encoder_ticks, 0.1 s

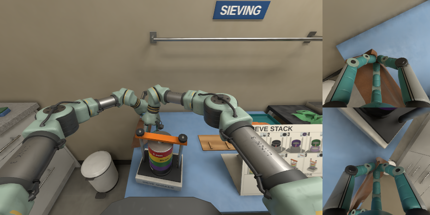R joints 91 0 -103 56 -92 93 113, 539 74 890, -22 21 -95, 0 98 21, 1, tips 0 -11 146, 5 5 144, -6 4 144. L joints 86 23 -97 62 -98 50 -64, 726 77 897, 43 -43 -79, -9 -89 44, 3, tips 0 11 145, 8 -4 144, -8 -4 144. Torso joints 339. Base. Head 0 36. Camera 115 1 1389, 81 0 -59, 0 -100 0
3083,2045,880,2686,1000,3104,3334,1,0,-11,146,5,5,144,-6,4,144,3021,2306,947,2756,931,2613,1314,3,0,11,145,8,-4,144,-8,-4,144,339,0,0,2048,2049,2457

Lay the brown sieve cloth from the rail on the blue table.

3076,2072,873,2715,994,3094,3339,0,0,0,140,-5,-3,137,5,-3,136,3012,2281,942,2744,917,2599,1340,0,0,2,140,-3,2,137,4,2,137,339,0,0,2048,2049,2455
